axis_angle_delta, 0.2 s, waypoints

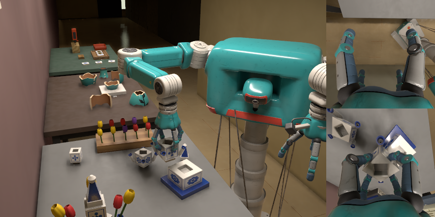R 459 -218 150, -1 0 -100, 55 83 -1, 50, tips 0 -31 123, 32 0 123, 0 32 123, -32 0 123. L 521 218 249, 0 0 -100, 0 -100 0, 126, tips 0 73 123, 73 0 123, 0 -73 123, -73 0 123. Base. Camera 1273 175 679, -82 -41 -40, -45 89 0

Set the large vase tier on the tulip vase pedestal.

right position: -0.4 3.8 0.2; rotation: 0.00 0.02 1.00 3.0; gripper: 3.5; thumb: 0.0 1.8 -0.7; index: -2.4 0.0 -1.0; middle: 0.0 -2.4 -1.0; ring: 2.4 0.0 -1.0
left position: 0.0 0.0 0.0; rotation: -0.20 -0.98 0.04 0.1
base: 0.0 0.0 0.0
